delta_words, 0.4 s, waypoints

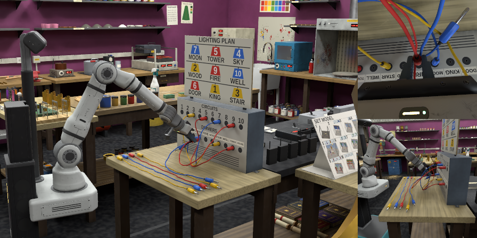R 74 613 2266, 56 70 45, -62 0 78, 17. Base. Camera 1587, 0 22 98, 100 0 0

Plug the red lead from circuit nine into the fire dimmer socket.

R left 40 up 50 near 31 ccw 8 close 17 B500500500
